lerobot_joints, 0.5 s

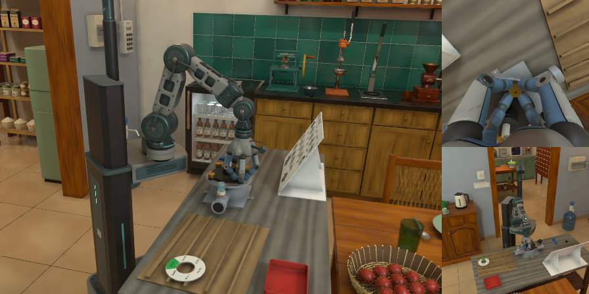R joints 113 -64 10 122 0 48 167, 206 -392 118, 0 0 -100, -81 58 0, 21, tips 0 -20 156, 19 0 156, 0 20 156, -20 0 156. Torso joints 580. Base. Camera -636 -1403 705, 56 76 -34, 81 -58 3
{"j1.pos": 112.7, "j2.pos": -63.8, "j3.pos": 9.9, "j4.pos": 122.0, "j5.pos": -0.2, "j6.pos": 48.1, "j7.pos": 167.0, "grip.pos": 13, "thumb_x.pos": 0.0, "thumb_y.pos": -19.6, "thumb_z.pos": 155.6, "index_x.pos": 19.5, "index_y.pos": 0.0, "index_z.pos": 155.6, "middle_x.pos": 0.0, "middle_y.pos": 20.0, "middle_z.pos": 156.2, "ring_x.pos": -20.0, "ring_y.pos": 0.0, "ring_z.pos": 155.9, "t1.pos": 580.3, "forward.pos": 0.0, "left.pos": 0.0, "turn_left.pos": 0.0}

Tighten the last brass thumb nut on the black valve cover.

{"j1.pos": 113.4, "j2.pos": -64.8, "j3.pos": 9.9, "j4.pos": 121.6, "j5.pos": -0.2, "j6.pos": 48.0, "j7.pos": 147.0, "grip.pos": 17, "thumb_x.pos": 0.0, "thumb_y.pos": -24.1, "thumb_z.pos": 155.8, "index_x.pos": 24.1, "index_y.pos": 0.0, "index_z.pos": 156.1, "middle_x.pos": 0.0, "middle_y.pos": 24.4, "middle_z.pos": 156.7, "ring_x.pos": -24.2, "ring_y.pos": 0.0, "ring_z.pos": 156.3, "t1.pos": 580.5, "forward.pos": 0.1, "left.pos": 0.0, "turn_left.pos": 0.0}
